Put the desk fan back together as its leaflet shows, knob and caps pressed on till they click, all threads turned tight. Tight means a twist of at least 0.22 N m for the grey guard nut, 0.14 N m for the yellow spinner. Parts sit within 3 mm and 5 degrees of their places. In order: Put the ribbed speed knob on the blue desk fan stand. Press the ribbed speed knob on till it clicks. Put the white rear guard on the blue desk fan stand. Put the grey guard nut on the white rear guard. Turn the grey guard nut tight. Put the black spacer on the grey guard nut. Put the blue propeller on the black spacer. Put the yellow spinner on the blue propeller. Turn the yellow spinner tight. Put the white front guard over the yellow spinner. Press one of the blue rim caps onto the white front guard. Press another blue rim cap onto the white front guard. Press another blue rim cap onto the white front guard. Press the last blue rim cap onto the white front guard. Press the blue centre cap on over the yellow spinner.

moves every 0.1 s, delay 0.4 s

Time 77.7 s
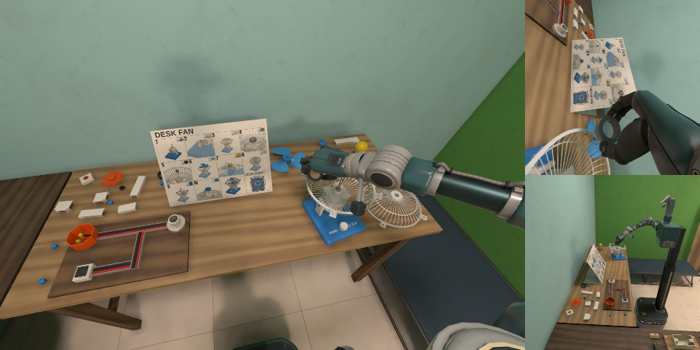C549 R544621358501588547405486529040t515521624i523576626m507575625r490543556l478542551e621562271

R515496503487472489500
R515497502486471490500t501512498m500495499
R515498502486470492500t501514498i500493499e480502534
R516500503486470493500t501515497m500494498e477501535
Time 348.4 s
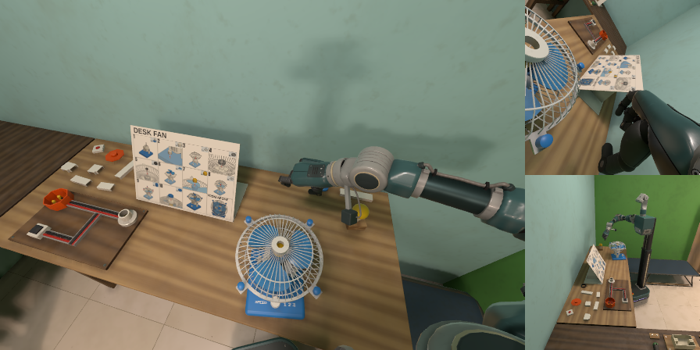C549 R530624346496593537408482535033t516514608i516579609m507544574r490540566l479539559e620567273

R521512518501533511500
R520513518502533511500e496513505
R520514518502533511500
R520515519502533511500
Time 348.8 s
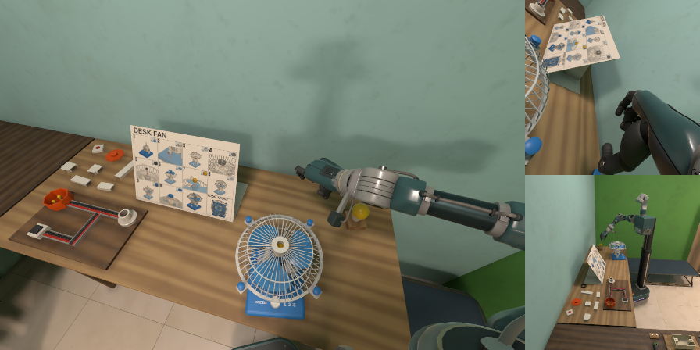C549 R540628353499592539436470570033t516514608i516579609m507544574r490540566l479539559e621569270

R519517518502533511500
R518518518502533512500
R518519519500533512500
R518520519498533512500
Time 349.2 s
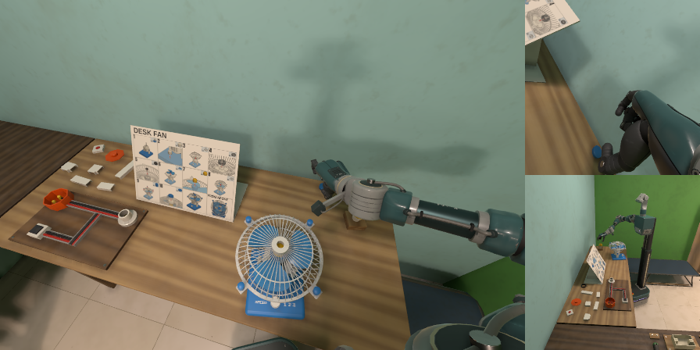C549 R550635361502591541484460590033t516514608i516579609m507544574r490540566l479539559e619575272

R517521520495532511500e479526519
R516523520492532511500e477524522
R515523522489531510500
R514525522486530509500
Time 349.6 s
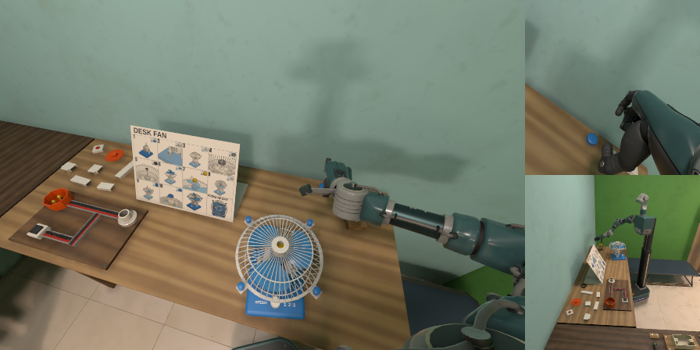C549 R557643369504592538532462587033t516514608i516579609m507544574r490540566l479539559e613587277

R513527522484529508500
R512530521484529507500
R510532520486527505500
R507533519489523503500
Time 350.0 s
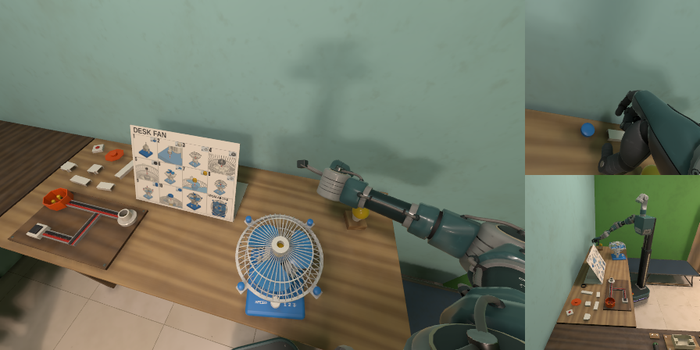C549 R563651376504597524566480572033t516514608i516579609m507544574r490540566l479539559e602596287

R505528514493515501500
R503521509497507500500
R502510504
hold
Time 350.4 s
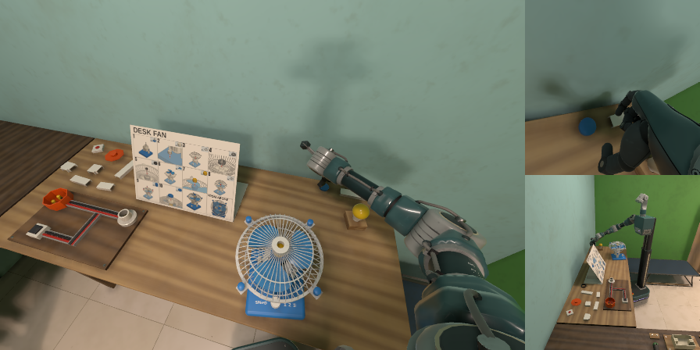C549 R567666385500600501591500542033t516514608i516579609m507544574r490540566l479539559e585603298

R499499499
hold
hold
R497509504
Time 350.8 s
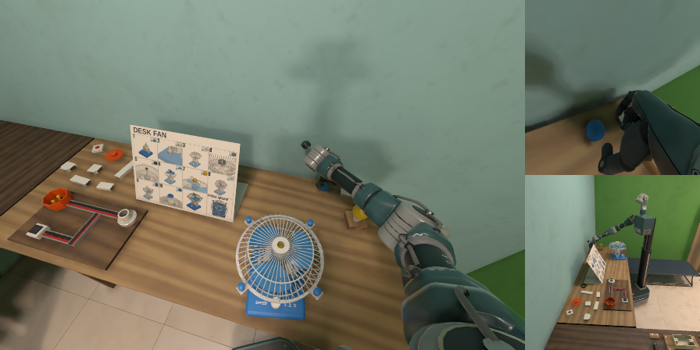C549 R568670387500600500592500539033t516514608i516579609m507544574r490540566l479539559e579605301

R495518508
R494520506
R497516502
R499514499e491501503
